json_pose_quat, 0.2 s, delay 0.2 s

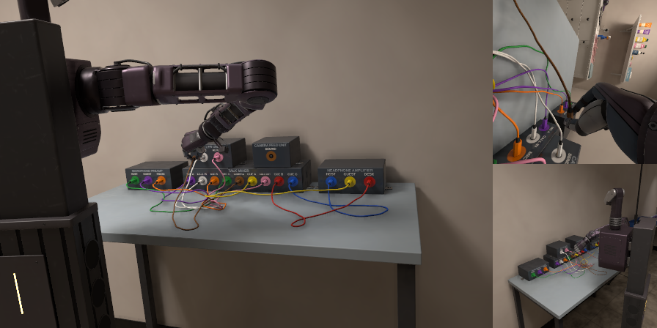R 422 -230 149, 76 17 -63, -22 98 0, 1, tips 15 29 104, 13 49 106, 5 38 53, -8 36 47, -18 35 43. Base. Camera -843 -541 363, 98 11 -19, 10 -99 -8
{"arm": {"position": [0.422, -0.230, 0.149], "rotation": [0.427, -0.099, 0.898, 0.046], "gripper": 0.001, "thumb": [0.015, 0.029, 0.104], "index": [0.013, 0.049, 0.106], "middle": [0.005, 0.038, 0.053], "ring": [-0.008, 0.036, 0.047], "little": [-0.018, 0.035, 0.043]}, "base": [0.000, 0.000, 0.000]}

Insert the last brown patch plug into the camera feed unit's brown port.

{"arm": {"position": [0.425, -0.334, 0.162], "rotation": [0.428, -0.002, 0.904, 0.000], "gripper": 0.000, "thumb": [0.014, 0.037, 0.101], "index": [0.014, 0.040, 0.103]}}
